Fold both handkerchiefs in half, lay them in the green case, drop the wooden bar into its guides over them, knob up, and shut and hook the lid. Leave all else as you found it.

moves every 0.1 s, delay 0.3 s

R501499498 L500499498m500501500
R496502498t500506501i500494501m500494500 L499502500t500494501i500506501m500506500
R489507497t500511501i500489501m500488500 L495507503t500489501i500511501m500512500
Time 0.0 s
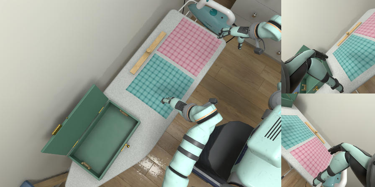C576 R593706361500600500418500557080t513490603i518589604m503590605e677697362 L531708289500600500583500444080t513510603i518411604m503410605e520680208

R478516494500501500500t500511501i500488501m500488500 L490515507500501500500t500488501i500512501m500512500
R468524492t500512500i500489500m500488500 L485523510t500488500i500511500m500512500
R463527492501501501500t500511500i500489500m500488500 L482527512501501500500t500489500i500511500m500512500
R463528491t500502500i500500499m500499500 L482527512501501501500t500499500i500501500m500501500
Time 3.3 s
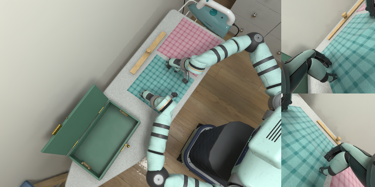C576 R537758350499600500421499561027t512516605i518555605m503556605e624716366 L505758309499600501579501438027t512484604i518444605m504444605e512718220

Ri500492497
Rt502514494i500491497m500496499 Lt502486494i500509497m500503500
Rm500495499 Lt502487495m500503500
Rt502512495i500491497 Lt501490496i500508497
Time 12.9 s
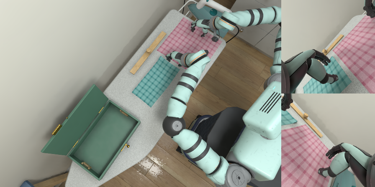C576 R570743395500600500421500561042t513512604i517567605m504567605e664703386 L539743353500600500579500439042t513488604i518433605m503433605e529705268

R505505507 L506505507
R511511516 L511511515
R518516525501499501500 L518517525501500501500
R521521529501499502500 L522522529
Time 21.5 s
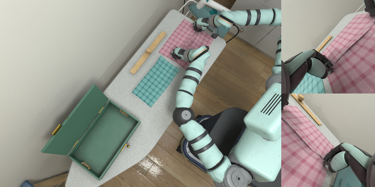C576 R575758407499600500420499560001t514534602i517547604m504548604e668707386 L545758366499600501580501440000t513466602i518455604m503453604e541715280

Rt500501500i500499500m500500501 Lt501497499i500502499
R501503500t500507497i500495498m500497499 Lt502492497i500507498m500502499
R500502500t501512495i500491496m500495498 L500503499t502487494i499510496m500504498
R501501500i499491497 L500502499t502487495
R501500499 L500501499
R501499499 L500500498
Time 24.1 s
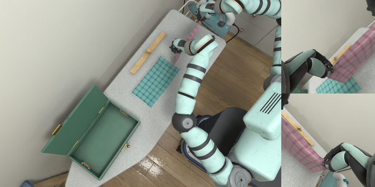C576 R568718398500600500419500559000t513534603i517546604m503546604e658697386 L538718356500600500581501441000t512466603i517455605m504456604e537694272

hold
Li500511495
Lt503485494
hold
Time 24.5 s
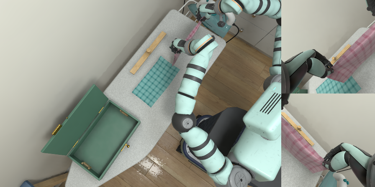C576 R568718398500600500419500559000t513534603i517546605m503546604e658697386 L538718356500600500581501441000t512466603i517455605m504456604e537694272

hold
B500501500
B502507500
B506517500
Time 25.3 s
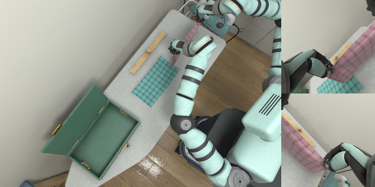C576 R564718395500600499419500559000t513534603i517546605m503546604e654697384 L534718354499600500581501441000t512466603i517455605m504456604e534694270

B518558500
B519560500
B519560500
B518557500
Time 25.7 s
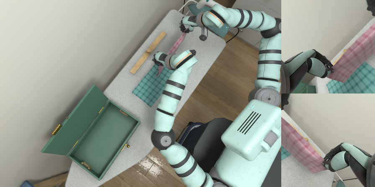C576 R545718380500600500419500559000t513534603i517546605m503546604e638697371 L515718339500600500581500441000t512466603i517455605m504456604e517694257

B517553500
B515546500
B512537500
B509527500
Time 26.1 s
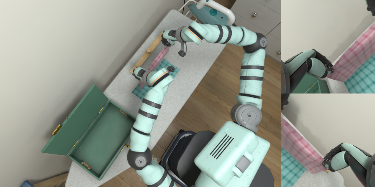C576 R524718363500600500419500559000t513534603i517546605m503546604e617697354 L494718322500600500581500441000t512466603i517455605m504456604e496694240

B505516500
hold
hold
hold
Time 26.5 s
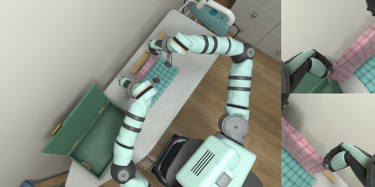C576 R511718353500600500419500559000t513534603i517546605m503546604e603697343 L481718312500600501581500441000t512466603i517455605m504456604e482694229

hold
hold
hold
hold
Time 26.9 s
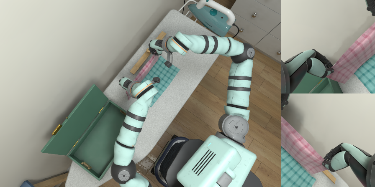C576 R512718354500600499419500559000t513534603i517546605m503546604e602697342 L482718313499600500581501441000t512466603i517455605m504456604e481694228

hold
hold
hold
hold
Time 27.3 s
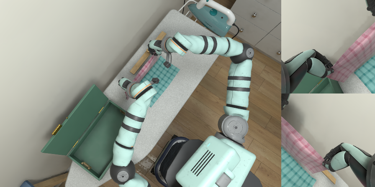C576 R511718354500600500419500559000t513534603i517546605m503545604e601697342 L481718312500600500581500441000t512466603i517455605m504456604e481694228

hold
hold
hold
hold
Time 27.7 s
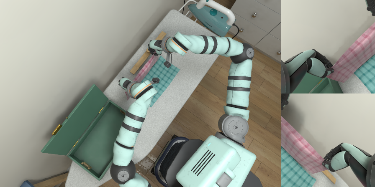C576 R511718354500600500419500559000t513534603i517546605m503545604e601697342 L481718313500600500581501441000t512466603i517455605m504456604e481694228

hold
R498492491 L498492490
R495485481501500501500 L495485481
R491477470 L491477470501500501500
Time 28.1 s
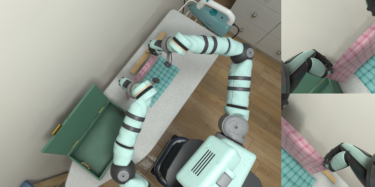C576 R511718354500600500419500559000t513534603i517546605m503545604e601697342 L482718313500600500581501441000t512466603i517455605m504456604e481694228

R488471462501499501500 L489472461501500502500
R487473458501499502500 L487473457501500502500
R487478458501500502500 L487478458
R487486458501500501500 L487486458500499501500
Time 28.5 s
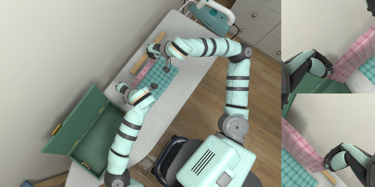C576 R508711345499600501419499559000t513534603i517546605m503545604e598695341 L478711303498600502581502441000t512466603i517455605m504456604e476691222

R486494457501500501500 L487493457500499501500
R485498454501500502500 L486497453500499501500
R484499451501499502500 L484498449500499501500e483505455
R484499448501499501500 L484499447500500501500e485509454
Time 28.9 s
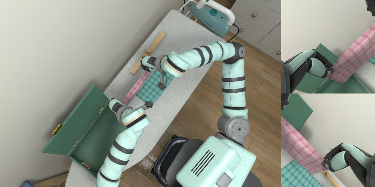C576 R502703326497600503419496558000t513534603i517546605m503545604e588689339 L472704285496600504581506441000t512466603i517455605m504456604e468685206

R484499447501499501500 L483500446500500501500
R484500447501499502500 L483500447500499501500
R484500449 L484500448
R485501453500500501500 L486501451500500501500
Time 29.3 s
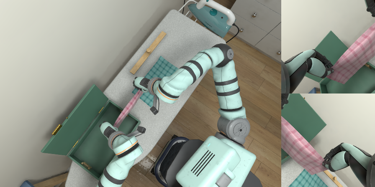C576 R494704305495600504419493558000t513534603i517546605m503545604e574685335 L465704263493600505581509442000t512466603i517455605m504456604e460686185

R486501456501500502500e468495476 L487501455500500501500
R489502462501499502500e472498477 L488501461500499501500
R491502468501499502500e478498480 L491502467500499501500
R494502477 L494502476500500502500
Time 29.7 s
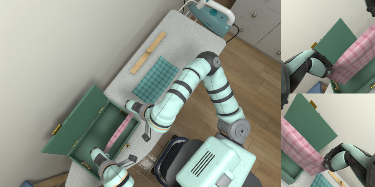C576 R488704285493600506419491558000t513534603i517546605m503545604e559679324 L458704244492599507581511442000t512466603i517455605m504456604e459690161

R497504485501500502500 L496503485
R499514494501500503500 L499513493501500501500e501512490
R499523500501499503500e495511504 L499522500501499502500e498514494
R497533503501499502500e496512506 L497532503501499502500
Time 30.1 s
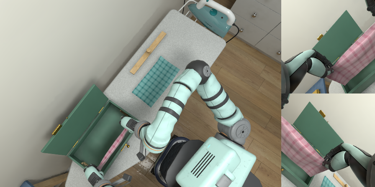C576 R482706270490599508419488557000t513534603i517546605m503545604e549677315 L453706228489599508581514443000t512466603i517455605m504456604e463694145

R495537505501500502500e494513504 L495537505501500502500
R491535507501500502500e495513505 L491535507501500502500
R487529510e496511504 L487529510
R484526513500500502500e496510503 L484526512501500502500
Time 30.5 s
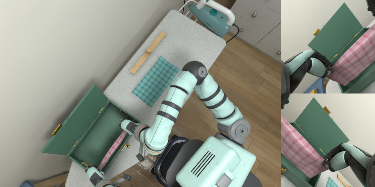C576 R480718270486599510419483556000t513534603i517546605m503545604e546680315 L451718228487599510581517444000t512466603i517455605m504456604e463699140

R483526514501500502500e493515503 L482525514
R482525514501500502500e493515503 L481525514501500502500
R481525515501500502500e492513500 L481526514502500502500
R481525514501500502500e493509499 L482525514502500502500
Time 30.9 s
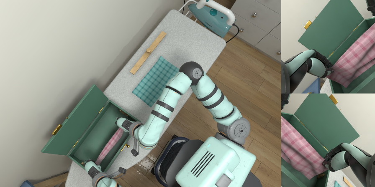C576 R474731274485598511419481556000t513534603i517546605m503545604e545685317 L446731232485598511581519444000t512466603i517455605m504456604e461706141

R482525513501500503500e492511498 L482525513501500503500e495512507
R484524513502500503500e492510497 L483525513502500503500e495520510
R485523512e493511498 L485523512
R488519509501500502500e493513499 L488519509501500502500
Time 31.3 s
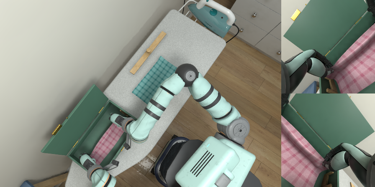C576 R464745281482598513420478556000t513534603i517546605m503545604e541690317 L435745239482598512580522444000t512466603i517455605m504456604e458714145

R493511507e496507499 L492511507501500502500i499511496
R498505503t501508497i500494497m500499499e497503498 L498505503t502491496i500507497m500500499
Rt500499500i500501499m500504500 Lt501500500i500499500m500495501
R503498500t499492502i500506501m500507501 L503498499t501507501i501493500m500492501
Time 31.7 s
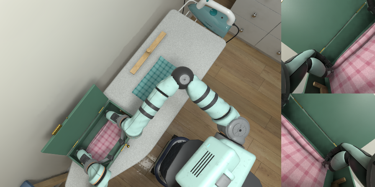C576 R458754285480597515420475555000t513534603i517546605m503545604e538694315 L429753243480597514579525445000t512466603i517455605m504456604e456722149

R503498500t499491502i500506501m500507501 L503497499t501509501i500492500m500492501
R503497499t499491502i500506501 L503497499i500493500
R503497499i500502500 L503496499i500497500m500498500
R503497499t500495501 Lt500504501
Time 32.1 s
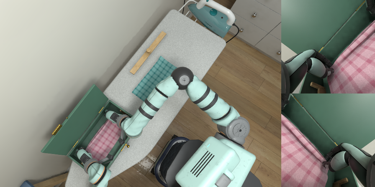C576 R458755286479597515421474555005t513531604i517549605m503550605e538694315 L429755244479597515579526445004t513468604i518452605m504450605e456723150

Rt500496500 Lt500502500
Lt499500500
Rt500497500 Lt500499500
hold
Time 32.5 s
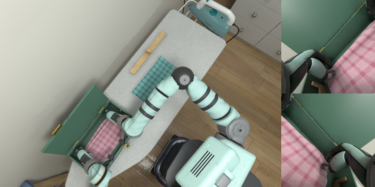C576 R458754286479597515421474555014t512526605i517553605m503553605e538693315 L429754244479597515579526445015t513475604i518447605m504447605e456723149

Rt501504500i500498500m500499500
Rt501511497i500494498m500497499 L502498501
R502498501t502517495i500491497m500495498 L503497501
hold
Rt499493502i500505502m500502501
Rt499490503i500506502m500504502
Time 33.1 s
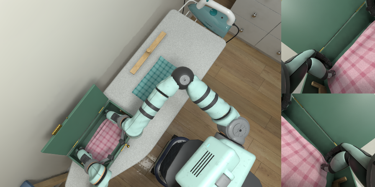C576 R458754285479597515421474555011t513528604i517551605m503552605e538693315 L429754244479597515579526445014t513474604i518447605m504447605e456723149

Rt499488503i500507502
Rt500495501i500502500
Rt500499500
Ri500499500
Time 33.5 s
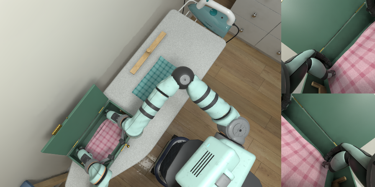C576 R458754286479597515421474555008t513530603i518551605m503551605e538693315 L429754244479597515579526445014t513474604i518447605m504447605e456723149

R502496500 L501496500
R502489500 L502489500
R503479499499500499500t500496500i500505500m500504500 L504479499499500499500t500505500i500495500m500495500
R507467496498500498500t500494500i500506500m500506500 L507467496498500498500t500506500i500494500m500494500
R511461495498500497500t500495500 L510460495498500497500
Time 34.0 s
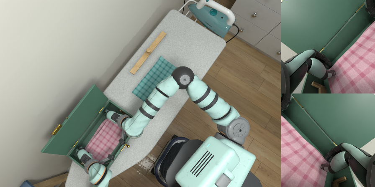C576 R459754286479597515421474555015t513526604i518553605m503553606e538693315 L429754244479597515579525445014t513474604i518447605m504447605e456722149

R512464495498500496500 L511463496498500496500
R512472501497500496500 L512471501497500496500
R515481514498500497500 L514480514497500497500
R520487526498501498500 L518487527498501498500
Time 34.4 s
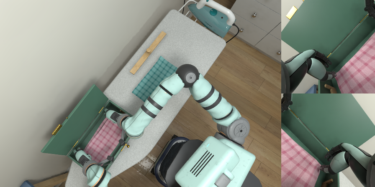C576 R460743284481597513420477556022t513522604i518557605m503557606e542685315 L431744243481597513580523444023t513478604i518443605m504443605e456716149

R525490536498501498500 L524490536499501499500
R529492541499501498500 L528492541499501499500
R530494541499501498500 L529494541499501499500
R528496539499501498500 L528496539499501498500
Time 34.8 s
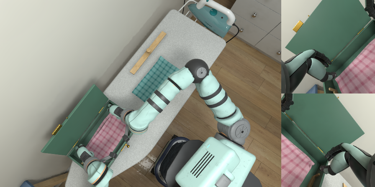C576 R467732289486599510419483557026t513520604i518559605m503559606e550681319 L438732247487599509581516443026t513480604i518441605m504441605e454711158

R526498536499501498500 L526498537
R526501536499501497500 L525500536499501498500
R527503538499501497500 L526503537499501498500
R528505539499501498500 L528505540499501498500
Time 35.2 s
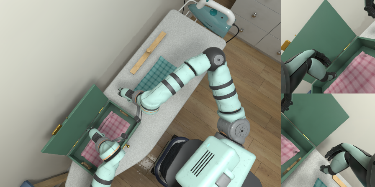C576 R480730307489599508420486558026t513520604i518559605m503559606e567682330 L450730265489599507580513442026t513480604i518441605m504441605e453707178

R530506540498501498500 L528506541499501498500
R530507541498501497500 L528507541499501498500
R529509541499501497500 L528509541499501498500
R528510539499501497500 L527511539500501498500
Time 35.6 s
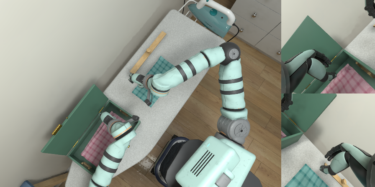C576 R492732324492599506420490559026t513520604i518559605m503559606e584686337 L461732283493600505580509441026t513480604i518441605m504441605e457705198

R527511537499501497500 L526511537500501498500
R526512535499501498500 L524512535500501498500
R524513532499501498500 L522514532500501499500
R521513528499501498500 L520515528500501499500
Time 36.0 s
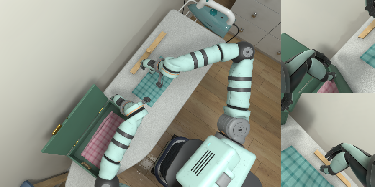C576 R505737342496600503420495560026t513520604i518559605m503559606e600691340 L474737301496600502580504440026t513480604i518441605m504441605e467706217

R517514523 L516515523
R513514518500501499500 L512515518501501499500
R509514512500501499500 L508515512
R505516506 L505516506500500499500
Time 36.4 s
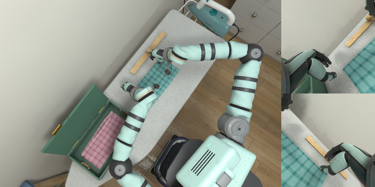C576 R516743357499600501421499561026t513520604i518559605m503559606e610695340 L484743316499600500579501439026t513480604i518441605m504441605e478709231

R503518501 L502518501
R501518499 L501518499
R500514498 L500515498
R500509498 L500509498
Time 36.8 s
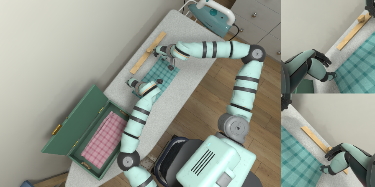C576 R520751364500600500421500562026t513520604i518559605m503559606e613698340 L488751323500600499579500438026t513480604i518441605m504441605e485713236

L500503498
hold
hold
Rt501501501i500498500m500498500 Lt499500500i500501500m500501500
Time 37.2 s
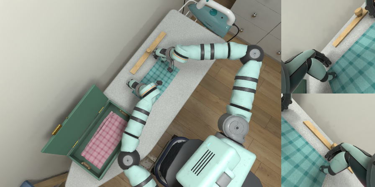C576 R521758364500600500421500562026t512520604i518559605m503559606e612699340 L488758323500600500579500438026t513480604i518441605m504441605e484717236

Rt501504501i500495500m500494500 Lt500496500i500504500m500504500
Rt501502500i500497500m500497500
Rt501506499i500497499m500498499 Li500504500m500504500
Rt501502500i500498500m500498500 Li500503500m500503500
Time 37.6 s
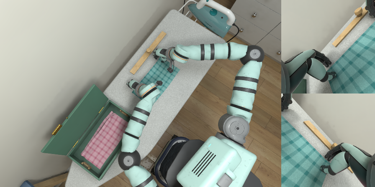C576 R521758364500600500421500562025t512521604i518558605m503559606e612699340 L489758323500600500579500438025t513479604i518441605m504441605e485717236

Rt501505499i500497499m500498499 Li500501500m500501500
Rt502512497i500494498m500496499 Lt499500500
Rt502519495i500490497m500494498 Lt500499500
Rt502518494 Lt500492498i500505499m500502499
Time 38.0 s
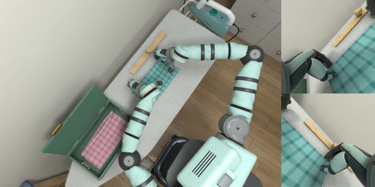C576 R521757363500600500421500562019t512522605i518554605m503554605e612699340 L489758323500600500579499438019t513478604i518446605m504446605e485717236

Ri500494499 Lt501485496i499509497m500505498
Rt501506498i499497499 Lt502482495i499510497m500505498
Rt500500501i499500500 Lt500501501i500498501m500498501
Rt500498501i500501501m500500501 Lt500500501i500499501m500499501
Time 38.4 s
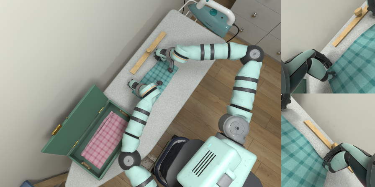C576 R521758364500600500421500562002t513533602i518547603m503550604e612699340 L489758323501600499579499438019t513478604i518447605m504446605e485717236

Rt500497501i500501501 Lt500495499i500504499m500502500
Lt501491497i500507498m500505499
Rt500503500i500497500m500498500 Lt501490497i500507498m500505499
Rt501509497i500493498m501496499 Lt501490496i500507498m500504499
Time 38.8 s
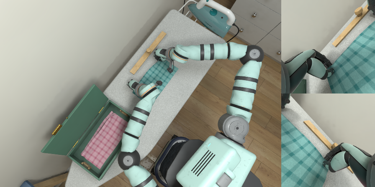C576 R520758364500600500421500562001t513535602i517547604m503549604e612699340 L488758323500600500579500438005t514468603i517452604m504448604e484717236

Rt501510496i500493497
Rt501511496i500492497m500496499 L500499499t501490496i499508497m500503499
R500499499
R500498499i499492497m500496498 L500498499t501489496
Rt501511496i499491497m500496498 L500497498i500508497
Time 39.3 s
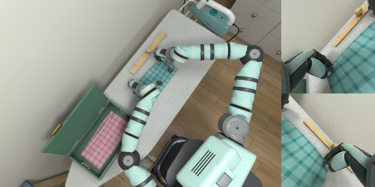C576 R520758364500600500421499562000t513535602i518546604m504547604e612699340 L488758323500600500579500438000t513466602i518454604m504453603e484717236

R501497498 L500497498
R502492497 L502492497i500509497
R503485496t501512495m501496498 L503485496m500503500
R505475495i499490496 L505475494t501488496
R507465493 L508465493i500509496m500503499
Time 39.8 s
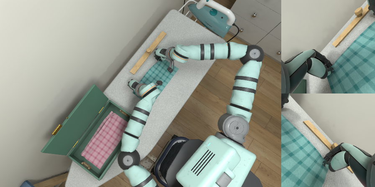C576 R521758364500600500421500562000t514535603i518546605m503546604e612699340 L488758323500600500579500438000t513466602i517454604m504454603e484717236

R508459492m500496499 L509460492i500510496
R508457493 L508458493t501487495m500503499
R506456494 L506456494
R506455495m500496498e499490497 L505455494m500504499
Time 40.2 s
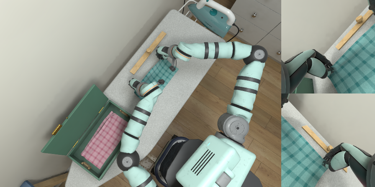C576 R523748362500600500421500562000t514535603i518546605m504546604e615697339 L490748321500600500579500438000t513466603i517455604m503455604e484712236

R506454494t501513495 L506454493i499510496
R505453494 L506453493
R504462495m500496498 L505462495t501486494
R502472497 L503473497
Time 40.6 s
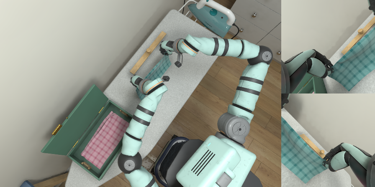C576 R526729360500600500421500562000t514535603i518546605m504546605e618694337 L493729319500600500579500438000t513466603i518455604m503455604e487701235

R501485498 L501485498i499510496
R500494498
Lm501504498
hold
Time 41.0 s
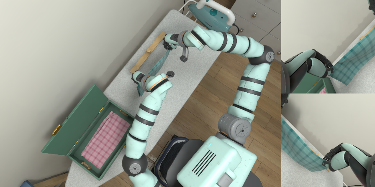C576 R527712358500600500421500562000t514535603i518547605m504546604e616691336 L495712318500600500579500438000t513466603i518455605m503456604e492691235

hold
hold
Li500511496
R500498498 L500499496
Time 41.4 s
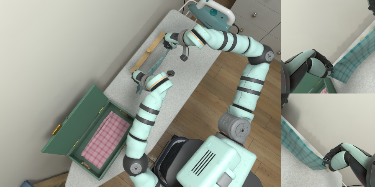C576 R527711358500600500421500562000t514535603i518547605m503546604e616691336 L495711318500600500579500438000t513467603i517456605m503456604e492691235

L499499496
Lt502485494
hold
hold
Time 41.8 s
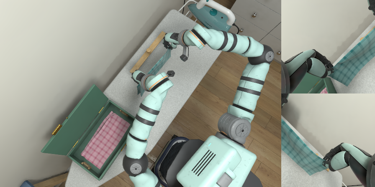C576 R527711358500600500421500562000t514535603i518547605m503546604e616691336 L495711318500600500579500438000t513467603i517456605m504456604e492691235

hold
R500499498
hold
hold
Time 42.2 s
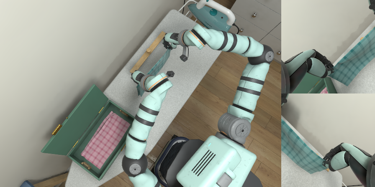C576 R527711358500600500421500562000t514535603i518547605m503546604e616691336 L495711317500600500579500438000t513467603i518457605m504456604e491691235

hold
hold
hold
hold
